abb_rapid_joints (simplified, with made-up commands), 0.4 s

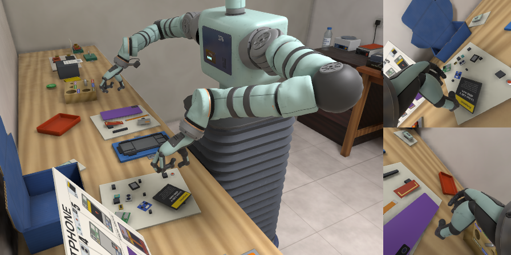R joints 7 79 -15 134 66 -77 76, 389 -329 100, -1 0 -100, 100 0 -1, 25, tips 13 13 91, 14 64 92, 5 37 62. L joints 50 90 -65 139 56 -70 100, 387 283 102, 0 0 -100, -100 0 0, 24, tips 13 -14 90, 14 -64 92, 5 -37 62. Torso joints 289. Base. Camera 625 878 585, -39 -78 -49, -89 45 -1
T_ROB_R: MoveAbsJ [7.3,79.2,-14.9,133.5,65.9,-76.8,76.0], v10, fine, tool0;
T_ROB_R: g_MoveTo 24.5;
T_ROB_R: Set_thumb [12.9,13.5,90.7];
T_ROB_R: Set_index [13.7,64.4,91.5];
T_ROB_R: Set_middle [5.1,36.7,62.2];
T_ROB_L: MoveAbsJ [49.7,90.1,-65.3,139.2,56.4,-70.5,99.9], v10, fine, tool0;
T_ROB_L: g_MoveTo 23.7;
T_ROB_L: Set_thumb [13.0,-14.2,90.4];
T_ROB_L: Set_index [13.7,-64.4,91.5];
T_ROB_L: Set_middle [5.3,-36.7,62.3];
Set_torso [288.8];
Set_base [0.0,0.0,0.0];

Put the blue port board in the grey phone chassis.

T_ROB_R: MoveAbsJ [7.3,79.1,-15.0,133.5,65.9,-76.9,76.0], v10, fine, tool0;
T_ROB_R: g_MoveTo 24.6;
T_ROB_R: Set_thumb [12.9,13.4,90.8];
T_ROB_R: Set_index [13.4,64.6,92.3];
T_ROB_R: Set_middle [5.8,36.7,62.3];
T_ROB_L: MoveAbsJ [51.1,89.4,-65.4,134.0,58.3,-61.3,85.5], v60, fine, tool0;
T_ROB_L: g_MoveTo 24.2;
T_ROB_L: Set_thumb [12.9,-13.4,90.8];
T_ROB_L: Set_index [13.3,-64.6,92.3];
T_ROB_L: Set_middle [5.3,-35.9,62.3];
Set_base [0.0,0.1,0.0];
